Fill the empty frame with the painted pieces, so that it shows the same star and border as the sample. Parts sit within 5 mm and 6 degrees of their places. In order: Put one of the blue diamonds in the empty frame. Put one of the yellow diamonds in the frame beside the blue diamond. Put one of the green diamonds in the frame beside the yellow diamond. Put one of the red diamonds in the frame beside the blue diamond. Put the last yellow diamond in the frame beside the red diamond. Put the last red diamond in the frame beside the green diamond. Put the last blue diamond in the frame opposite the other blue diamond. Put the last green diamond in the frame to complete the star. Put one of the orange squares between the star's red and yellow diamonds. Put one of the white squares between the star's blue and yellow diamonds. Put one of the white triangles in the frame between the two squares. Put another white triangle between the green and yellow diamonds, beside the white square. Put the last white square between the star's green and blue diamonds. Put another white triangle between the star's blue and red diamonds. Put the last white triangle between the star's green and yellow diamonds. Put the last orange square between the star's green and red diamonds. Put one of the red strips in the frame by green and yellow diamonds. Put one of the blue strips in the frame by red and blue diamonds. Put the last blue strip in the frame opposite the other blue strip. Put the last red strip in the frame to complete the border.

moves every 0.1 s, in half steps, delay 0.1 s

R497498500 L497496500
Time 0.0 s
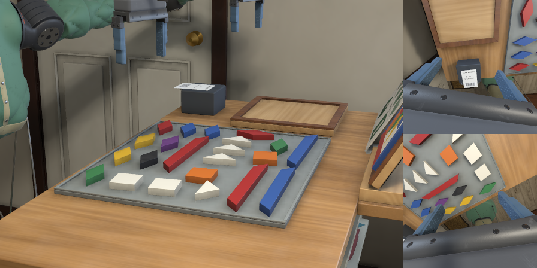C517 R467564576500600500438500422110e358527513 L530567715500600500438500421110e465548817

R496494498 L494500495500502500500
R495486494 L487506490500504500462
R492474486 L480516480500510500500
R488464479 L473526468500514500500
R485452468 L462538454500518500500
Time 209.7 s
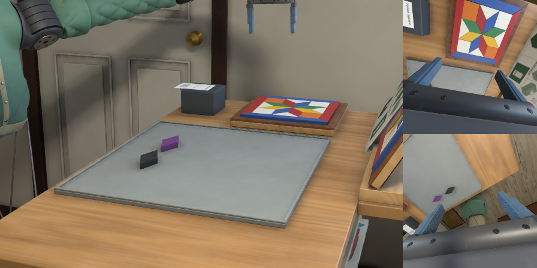C517 R458524550500600500438500422110e340503515 L550567693504600499594496467110e480536795

L527496444501500504500e536466426
L516496462501500504500
L510496477
L503496488
hold
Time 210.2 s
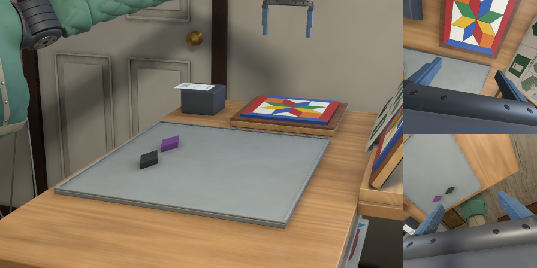C517 R458524550500600500438500422110e340502515 L557567681500600500594500467110e485531785

hold
hold
hold
hold
hold
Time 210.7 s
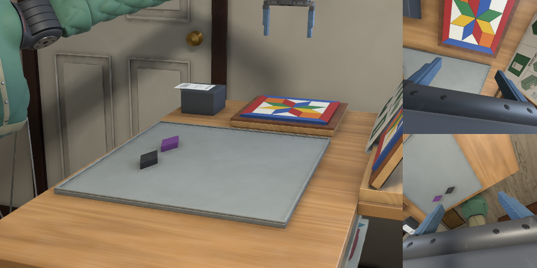C517 R458524550500600500438500422110e340502514 L557567681500600500594500467110e485531785

hold
hold
hold
hold
hold
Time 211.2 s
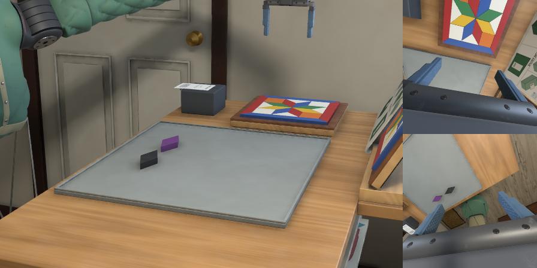C517 R458524550500600500438500422110e340502514 L557567681500600500594500467110e485531785

done
